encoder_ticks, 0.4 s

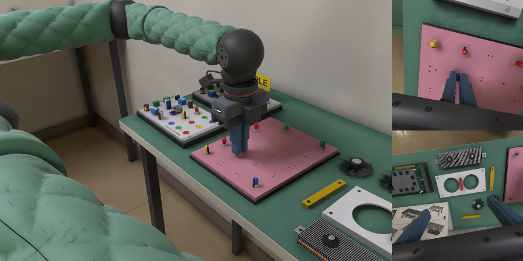R joints 62 87 -36 111 -82 115 -154, 560 -624 247, 0 0 -100, 0 100 0, 110. L joints 87 3 -88 104 87 -93 5, 559 -271 20, 0 0 -100, 99 -11 0, 8. Torso joints 485. Base. Camera 47 -723 459, 57 65 -50, 73 -68 -5
2758,3033,1644,3315,1120,3361,295,110,3035,2079,1050,3231,3036,995,2105,8,485,0,0,2048

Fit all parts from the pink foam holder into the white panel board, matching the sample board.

2758,3033,1644,3315,1121,3361,295,110,3046,2081,1066,3235,3052,982,2101,0,485,0,0,2048
